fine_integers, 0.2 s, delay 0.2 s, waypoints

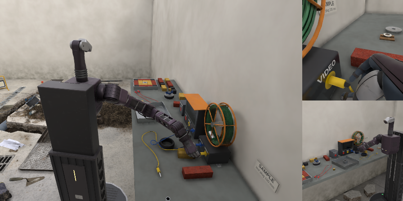R 7 -692 43, 19 -61 -77, -97 -24 -5, 13, tips 12 21 105, 13 57 106, 5 37 62, -8 34 55, -19 34 48. Base. Camera -858 -493 776, 90 10 -43, 13 -99 4
679,-69198,4255,20648,-16425,7952,1343,1250,2102,10468,1252,5727,10556,520,3683,6164,-826,3358,5488,-1853,3371,4752,0,0,0

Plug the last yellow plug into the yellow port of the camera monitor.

456,-68460,6568,20699,-16489,7909,1289,1201,2082,10472,1232,5658,10553,512,3626,6197,-833,3352,5425,-1840,3345,4942,-28,-11,1
